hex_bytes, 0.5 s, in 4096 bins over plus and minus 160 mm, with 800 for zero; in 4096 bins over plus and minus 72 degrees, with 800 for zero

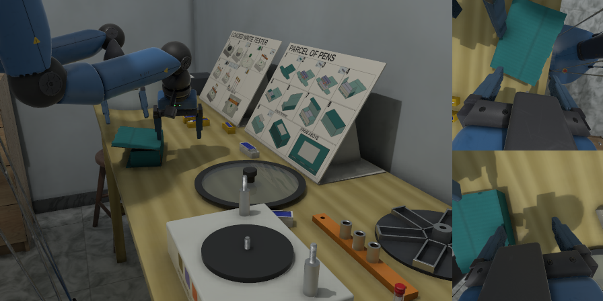R -127 352 1048, -4 94 34, 99 1 10, 93. L -276 322 1107, 19 92 -35, -94 8 -32, 94. Base. Camera 413, 0 36 93, 100 1 0

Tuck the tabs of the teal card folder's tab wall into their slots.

7FF8008048008008000008FA5999037CF7D0946014800800800
